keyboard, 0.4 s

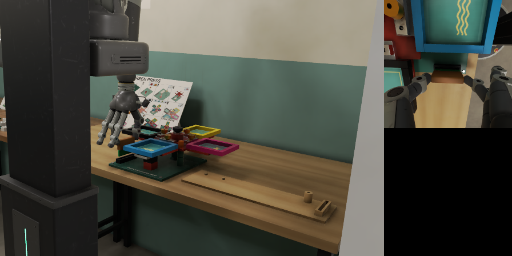R -229 364 1379, 1 100 -1, -56 0 -83, 74, tips 0 -51 176, 30 106 172, 0 47 178, -30 102 174. Base. Camera 1267, 1 22 97, 100 -5 0

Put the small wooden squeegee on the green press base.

> f2 s5 i4 q1 l3 x14
